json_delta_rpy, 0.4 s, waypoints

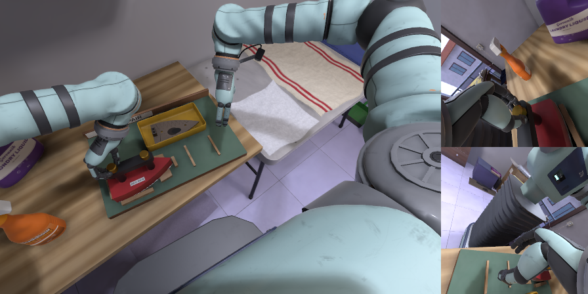R 396 -236 179, 0 0 -100, -78 63 0, 44, tips 12 11 105, 18 68 105, 4 68 105. L 411 79 136, -1 0 -100, 41 -91 0, 16, tips 14 -24 104, 17 -53 105, 4 -52 105. Base. Camera 90 -37 620, 43 -27 -86, -49 -87 3

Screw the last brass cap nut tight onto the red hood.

{"right": {"position": {"x": -0.4, "y": 0.2, "z": 0.3}, "rotation": {"roll": 0.0, "pitch": -0.1, "yaw": 0.0}, "thumb": {"thumb_x": 0.1, "thumb_y": 0.1, "thumb_z": 0.0}, "index": {"index_x": 0.4, "index_y": 0.9, "index_z": 0.7}, "middle": {"middle_x": 0.0, "middle_y": 0.1, "middle_z": 0.0}}, "left": {"position": {"x": -0.5, "y": -0.4, "z": -0.4}, "rotation": {"roll": 0.3, "pitch": -0.6, "yaw": -47.1}, "grip": 0.01, "thumb": {"thumb_x": -0.1, "thumb_y": -14.4, "thumb_z": -4.3}, "index": {"index_x": -0.5, "index_y": 8.9, "index_z": -2.8}, "middle": {"middle_x": -0.3, "middle_y": 4.2, "middle_z": -1.5}}}
